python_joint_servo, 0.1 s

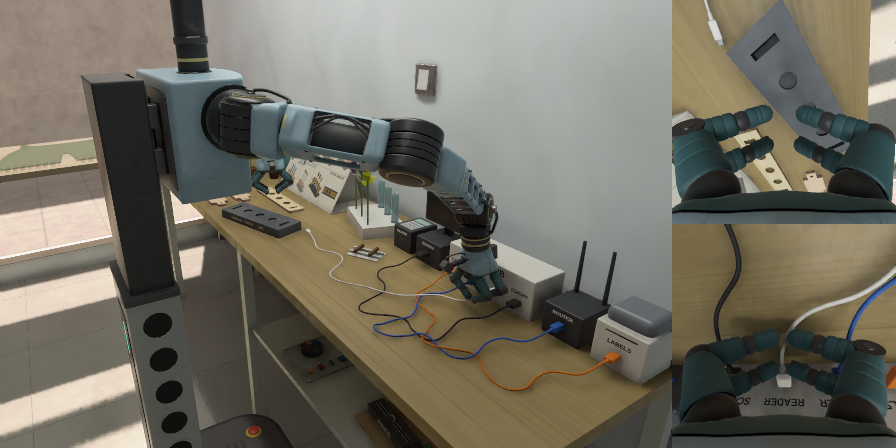R joints 84 49 -119 76 87 -53 -55, 528 -356 22, 10 -7 -99, 7 100 -7, 6, tips 19 -11 109, 19 11 109, -19 10 108, -19 -13 109. L joints 88 89 -111 123 76 -71 18, 348 361 103, 0 0 -100, -95 32 0, 19, tips 19 18 109, 19 -18 109, -19 -18 109, -19 18 109. Torso joints 754. Base. Camera -226 -1046 602, 46 81 -37, 87 -50 -2
right.servo_j([1.463, 0.861, -2.077, 1.328, 1.511, -0.933, -0.962])
right.gripper.move(0.006)
right.move_thumb(0.019, -0.011, 0.109)
right.move_index(0.019, 0.011, 0.109)
right.move_middle(-0.019, 0.010, 0.108)
right.move_ring(-0.019, -0.013, 0.109)
left.servo_j([1.534, 1.548, -1.943, 2.155, 1.331, -1.235, 0.319])
left.gripper.move(0.019)
left.move_thumb(0.019, 0.018, 0.109)
left.move_index(0.019, -0.018, 0.109)
left.move_middle(-0.019, -0.018, 0.109)
left.move_ring(-0.019, 0.018, 0.109)
torso.move(0.754)
base.move(0.000, 0.000, 0.000)

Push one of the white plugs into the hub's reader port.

right.servo_j([1.465, 0.864, -2.078, 1.332, 1.512, -0.936, -0.963])
right.gripper.move(0.020)
right.move_thumb(0.019, -0.018, 0.108)
right.move_index(0.019, 0.018, 0.109)
right.move_middle(-0.019, 0.018, 0.109)
right.move_ring(-0.019, -0.017, 0.109)
left.servo_j([1.479, 1.316, -1.943, 2.116, 1.292, -1.193, 0.583])
